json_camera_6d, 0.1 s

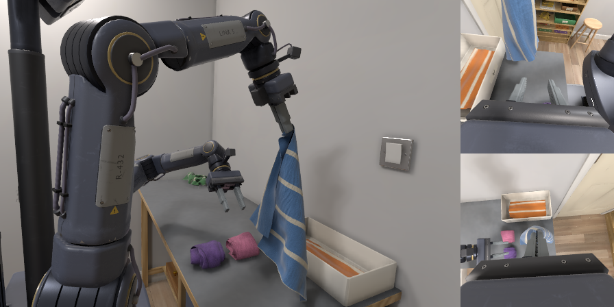R 132 -63 626, 42 84 35, 44 14 -88, 2. L 12 161 804, 32 75 -59, -89 3 -45, 44. Base. Camera 1231, 4 -99 -14
{"right": {"position": [0.132, -0.063, 0.626], "rotation": [0.793, -0.522, 0.314, 0.445, 0.144, -0.884], "gripper": 0.002}, "left": {"position": [0.012, 0.161, 0.804], "rotation": [0.318, -0.667, -0.674, -0.894, 0.026, -0.447], "gripper": 0.044}, "base": [0.000, 0.000, 0.000]}

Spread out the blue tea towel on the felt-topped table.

{"right": {"position": [0.132, -0.063, 0.626], "rotation": [0.794, -0.522, 0.313, 0.443, 0.145, -0.885], "gripper": 0.001}, "left": {"position": [0.012, 0.161, 0.804], "rotation": [0.318, -0.666, -0.674, -0.894, 0.026, -0.447], "gripper": 0.044}, "base": [0.000, 0.000, 0.000]}
